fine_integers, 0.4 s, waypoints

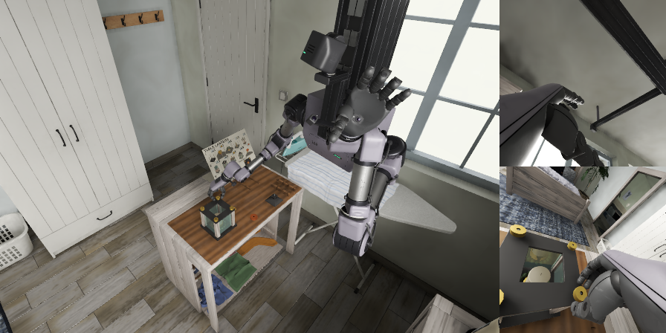R 337 -509 173, -1 -1 -100, 91 -41 -1, 32, tips 15 23 124, 23 70 125, 5 70 125, -11 40 65, -27 38 59. L 512 331 1127, 86 44 25, 36 -18 -92, 96, tips 15 12 123, 26 -105 124, 5 -106 125, -16 -106 122, -40 -102 103. Base. Camera 897 563 1322, -47 -64 -61, -80 60 0
33677,-50938,17323,-26342,-17104,249,3160,1476,2339,12421,2252,6981,12528,500,7017,12532,-1129,3981,6531,-2703,3753,5938,51194,33091,112660,-13167,5297,-12015,9600,1504,1198,12309,2592,-10544,12443,500,-10621,12530,-1611,-10633,12169,-3972,-10203,10318,0,0,0

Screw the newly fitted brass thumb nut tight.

33582,-50964,17368,-19791,-24341,138,3158,1469,2344,12422,2236,6952,12506,500,7013,12537,-1152,3982,6473,-2733,3798,5873,51202,33093,112675,-13164,5289,-12017,9600,1500,1195,12309,2592,-10540,12444,500,-10617,12531,-1611,-10632,12169,-3972,-10201,10319,7,-31,3
